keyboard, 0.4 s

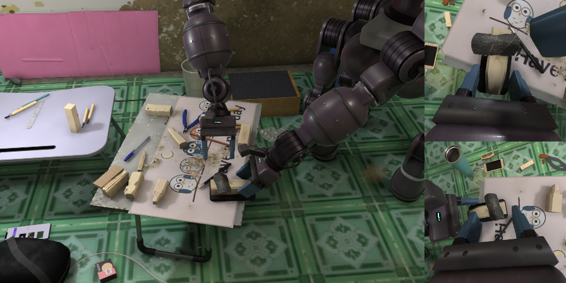R 4 785 880, 1 76 -65, -100 1 0, 60. L 74 868 855, -68 73 -3, -3 1 100, 57. Camera 1169, -1 64 77, 100 2 0

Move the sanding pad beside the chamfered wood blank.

R> a6 r5 w8 k3 e12 z5 L> d22 r6 w1
